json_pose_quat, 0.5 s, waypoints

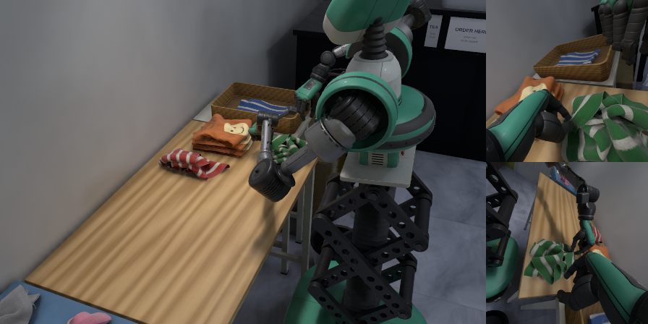R 275 -316 114, 0 0 -100, 53 85 0, 14, tips 15 27 125, 15 67 125, 6 44 74, -10 40 66, -21 39 60. L 388 -184 46, -12 -23 -97, -69 72 -9, 0, tips 16 -41 123, 16 -55 125, 7 -45 63, -11 -43 56, -22 -41 51. Base. Camera -95 1291 978, 31 -78 -55, -94 -35 -3
{"right": {"position": [0.275, -0.316, 0.114], "rotation": [0.002, 0.277, 0.961, -0.001], "gripper": 0.014, "thumb": [0.015, 0.027, 0.125], "index": [0.015, 0.067, 0.125], "middle": [0.006, 0.044, 0.074], "ring": [-0.010, 0.040, 0.066], "little": [-0.021, 0.039, 0.060]}, "left": {"position": [0.388, -0.184, 0.046], "rotation": [0.098, 0.367, -0.921, 0.085], "gripper": 0.000, "thumb": [0.016, -0.041, 0.123], "index": [0.016, -0.055, 0.125], "middle": [0.007, -0.045, 0.063], "ring": [-0.011, -0.043, 0.056], "little": [-0.022, -0.041, 0.051]}, "base": [0.000, 0.000, 0.000]}

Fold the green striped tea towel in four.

{"right": {"thumb": [0.015, 0.026, 0.125], "index": [0.015, 0.068, 0.125], "middle": [0.006, 0.043, 0.074], "little": [-0.022, 0.039, 0.059]}, "left": {"position": [0.388, -0.182, 0.058], "thumb": [0.020, -0.071, 0.107], "index": [0.023, -0.023, 0.107], "middle": [0.006, -0.045, 0.063]}}
